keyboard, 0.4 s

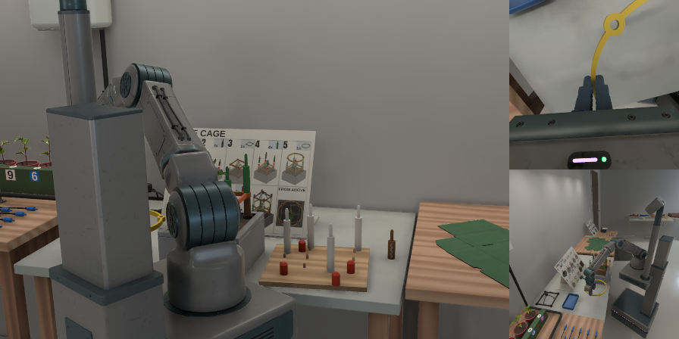R -443 523 1647, -1 100 0, 86 1 -51, 4. Base. Camera 1367, -1 24 97, 100 3 0

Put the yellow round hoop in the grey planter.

> d5 r109 s2 q3 x4
